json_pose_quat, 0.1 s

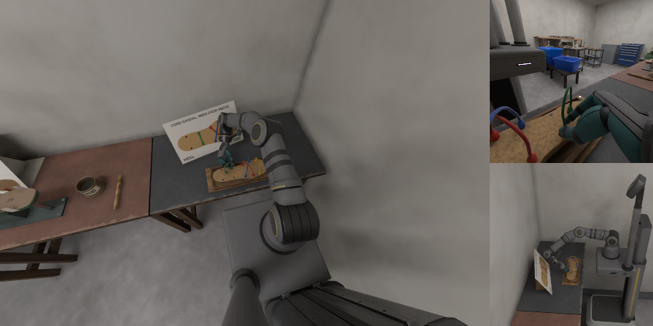R 402 115 55, -58 -33 -74, -49 87 -1, 2, tips 13 27 105, 14 48 107, 5 37 61. Base. Camera 6 143 740, 49 -12 -86, -24 -97 0
{"arm": {"position": [0.402, 0.115, 0.055], "rotation": [0.345, 0.237, -0.903, 0.093], "gripper": 0.002, "thumb": [0.013, 0.027, 0.105], "index": [0.014, 0.048, 0.107], "middle": [0.005, 0.037, 0.061]}, "base": [0.000, 0.000, 0.000]}

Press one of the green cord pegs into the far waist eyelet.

{"arm": {"position": [0.412, 0.120, 0.071], "rotation": [0.319, 0.242, -0.912, 0.091], "gripper": 0.012, "thumb": [0.013, 0.022, 0.105], "index": [0.012, 0.058, 0.105], "middle": [0.005, 0.037, 0.062]}}
